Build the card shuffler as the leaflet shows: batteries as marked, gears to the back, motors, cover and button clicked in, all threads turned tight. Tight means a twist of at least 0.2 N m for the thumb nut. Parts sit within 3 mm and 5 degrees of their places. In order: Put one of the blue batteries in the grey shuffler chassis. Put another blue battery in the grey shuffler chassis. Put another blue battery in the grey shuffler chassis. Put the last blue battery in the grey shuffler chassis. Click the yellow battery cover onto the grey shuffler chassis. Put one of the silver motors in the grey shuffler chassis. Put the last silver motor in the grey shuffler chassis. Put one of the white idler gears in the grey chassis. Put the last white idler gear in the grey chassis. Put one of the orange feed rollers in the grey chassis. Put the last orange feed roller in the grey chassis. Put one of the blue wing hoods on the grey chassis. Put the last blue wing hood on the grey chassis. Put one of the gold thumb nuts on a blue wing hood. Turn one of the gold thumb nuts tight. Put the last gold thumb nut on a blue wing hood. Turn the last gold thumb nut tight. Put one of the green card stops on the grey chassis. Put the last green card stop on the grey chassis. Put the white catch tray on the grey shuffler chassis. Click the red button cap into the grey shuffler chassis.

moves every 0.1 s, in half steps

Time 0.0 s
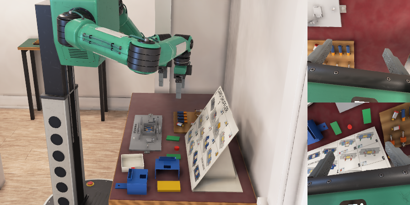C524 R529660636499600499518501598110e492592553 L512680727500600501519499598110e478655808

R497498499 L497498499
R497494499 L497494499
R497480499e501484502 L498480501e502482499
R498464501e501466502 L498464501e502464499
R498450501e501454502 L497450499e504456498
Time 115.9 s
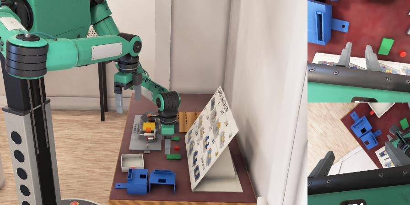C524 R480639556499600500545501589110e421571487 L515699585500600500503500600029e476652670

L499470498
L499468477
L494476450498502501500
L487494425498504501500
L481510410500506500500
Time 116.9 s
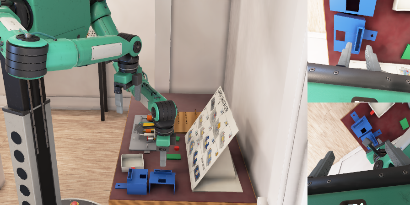C524 R479639556499600500545501589110e421571487 L511698562500600501507499600029e475646648

L499504503
L499502503
hold
hold
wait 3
L500498504
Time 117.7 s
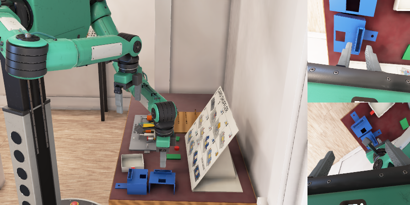C524 R479639556499600500545501589110e421571487 L511699562500600500507500600029e475646648

L499498507
hold
L499498503
hold
L498500501
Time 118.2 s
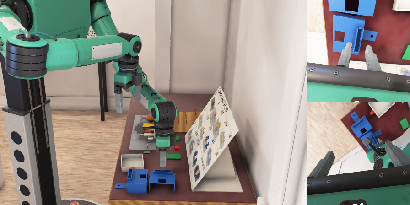C524 R479639556499600500545501589110e421571487 L511699562500600500507500600029e475646648

L499512503e506496499
L499526503
L499534503
L498536501
L499526503
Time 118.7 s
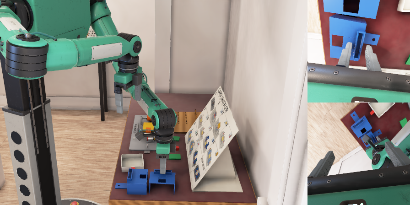C524 R479639556499600500545501589110e421571487 L511707562500600500507500600029e475646648

L499516503
L500508504
L499504503499500498471
L499500503
hold
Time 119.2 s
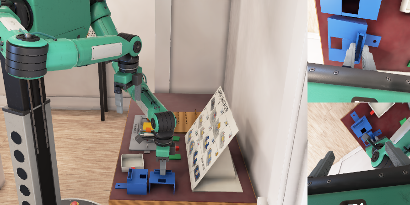C524 R479639556499600500545501589110e421571487 L511709562501600500507500600015e474647648

hold
L499494503
L499480503
L501464508
L506448534498496501500
L511438565497492499500
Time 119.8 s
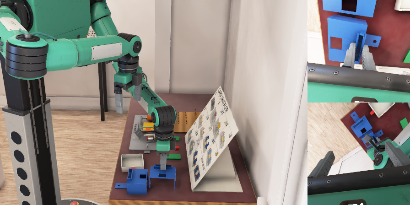C524 R479639556499600500545501589110e421571487 L512702565501600500506500600015e475648651

L514446597497490497500
L512462617497490497500e505524607
L507474626497492497500
L505480627497492497500
L501484628499492498500
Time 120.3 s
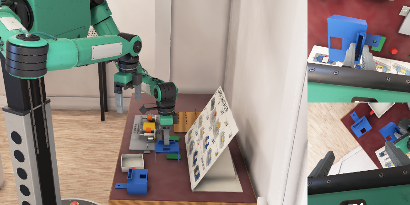C524 R480639556499600500545501589110e421571487 L515692594504600496498504600015e475654680

L498488630499494498500
L493490630500496500500
L491490628500496500500
L488490627e478482614
L485492625e474474616
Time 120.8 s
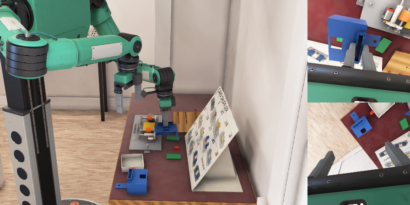C524 R480639556499600500545501589110e421571487 L514690628505600495494505600015e468653712

L481492626e468466617
L476492626
L472492626503502501500
L468494623503502503500
L467496624503504503500
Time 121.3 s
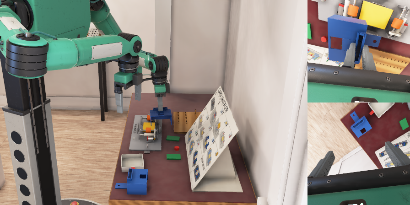C524 R480639556499600499545501589110e421571487 L508688661504600496495504600015e458641744

L464496623503506503500
L460500618503508503500
L458504608504508505500
L463510581503506503500
L473516553503504503500
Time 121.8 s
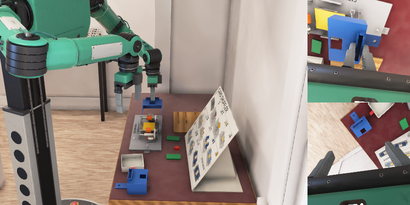C524 R480639557499600499545501589110e421571487 L498689690501600499502501600015e447618768

L484518529
L492514512
L497510503502500499500
L497506499
L497502499
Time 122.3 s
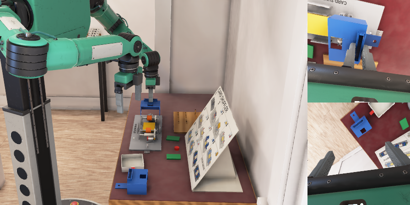C524 R480639556499600499545501589110e421571487 L497693694500600500503500600015e446616769

hold
hold
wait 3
L496496495
hold
L497498497
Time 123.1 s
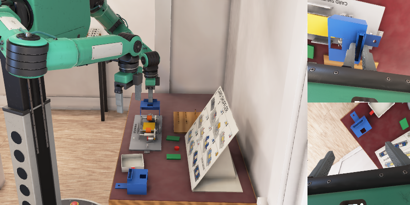C524 R480639557499600499545501589110e421571487 L496693694500600500502500600015e445617769

hold
hold
L497512497500502500500
L494528496
L495538498
L496540500
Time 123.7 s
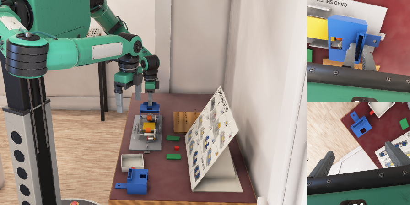C524 R480639556499600499545501589110e421571487 L496699693500600500503500600015e444620767

L496530500
L497518499
L497510499
hold
L498500501
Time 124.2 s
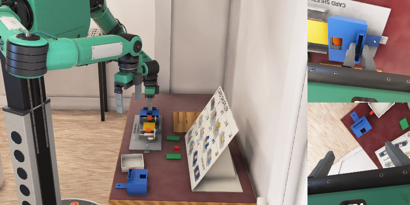C524 R480639556499600499545501589110e421571487 L496704693500600500503500600015e443622765

hold
hold
hold
L496504500
L496512500
L497512499
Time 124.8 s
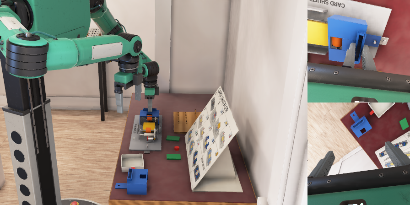C524 R480639556499600499545501589110e421571487 L496706693500600500503500600015e443623765

L497508499
L497504499
L497502499501500502500
L497500499
hold
hold
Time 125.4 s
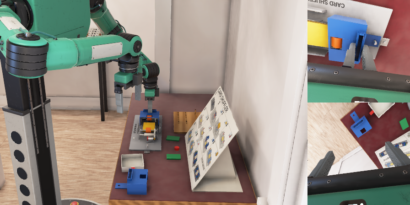C524 R480639556499600499545501589110e421571487 L496707693500600500503500600015e443624764

L498500501500500500510
L498500501500500500507
hold
L497498499
R497490499 L497488499
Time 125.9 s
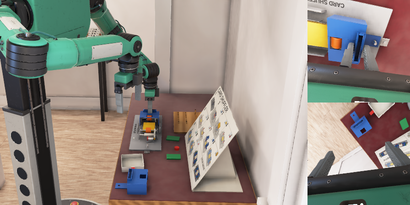C524 R480639556499600499545501589110e421571487 L496708693500600500503500600022e443624764

R497478499 L497472499
R496482500500504500500 L509448505
R496504500503512501500 L527420512
R496538502503528503500 L546402519499502498528
R498572501505546502500 L560394522
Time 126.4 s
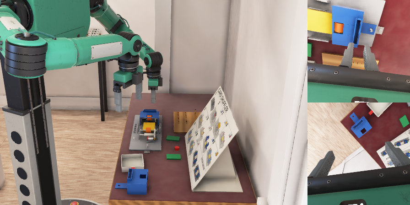C524 R479640557498600501555500584110e421572487 L501692696500600500504500600022e448615769

R499600503505560502500 L564394522499502498500
R498618501508570503500 L565392520499500498500
R496626502508576503460 L564390516
R496628502506580504460 L565390513
R496624502505572502460 L563392510
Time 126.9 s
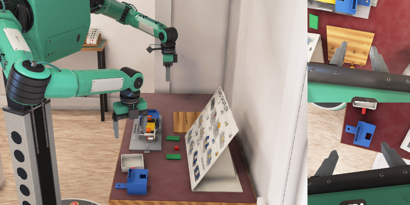C524 R480671557497600508594500533082e418592489 L519663700501600500504500600050e460600773

R498618501504562500460e488568518 L560396507
R498604501503546501466e493556518 L553406505501498502500
R498578501502526499500e496542517 L536430502
R497552499501512497500 L522456501
R497532499499506498500 L512476502
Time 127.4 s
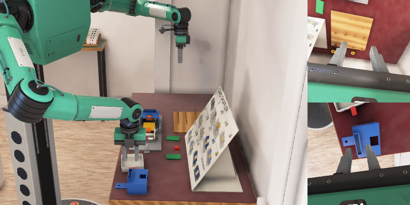C524 R480696558500599510600500498030e416606493 L532642701500600500504500600050e470590772

R497518499500502500500 L504490500
R497510499 L499500498
R497504499 L497504499
hold
hold
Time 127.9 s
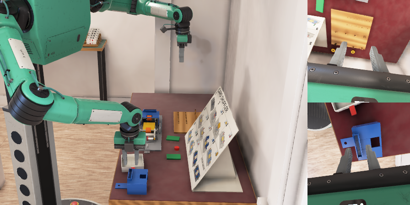C524 R479699558500599510600500497030e416607494 L533642701500600500504500600050e471589772

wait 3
R497496497 L494496501
R495496498
R496498500
hold
hold
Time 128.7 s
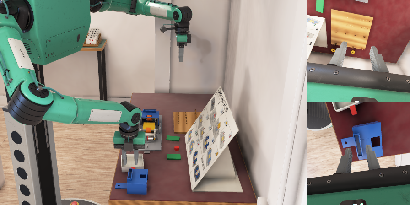C524 R479699558500599510600500497030e416607494 L532642701500600500504500600050e471589772

R495516493
R493532488500498500500
R493544488
R497546493
R497536499
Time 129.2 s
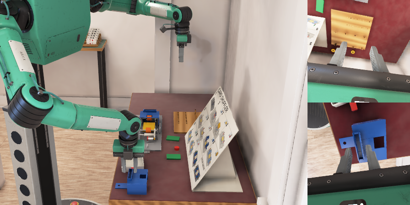C524 R478708556500599510600500498030e415611496 L532642701500600500504500600050e471589772

R497522499
R497510499
R497504499501500497470
hold
hold
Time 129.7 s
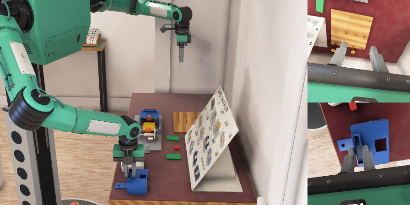C524 R478711556501599511600500498015e415613497 L533642701500600500504500600050e471589772

hold
R497496499
R498480501
R500460504500496500500
R505440526498482501500
